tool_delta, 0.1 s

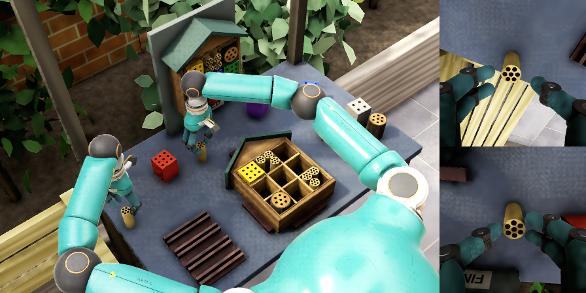R -113 1145 981, 0 100 -1, -70 -1 -71, 27, tips 0 -21 146, 12 22 146, -12 22 147. L -311 1125 755, -1 100 1, 84 1 -54, 41, tips 0 29 146, 12 -28 147, -12 -29 147. Base. Camera 1222, -4 76 64, 100 5 0

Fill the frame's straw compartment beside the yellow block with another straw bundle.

R500500504500500500479t500506500i500495500m500495500 L500500500500500500499t500500500i500500500m500500500
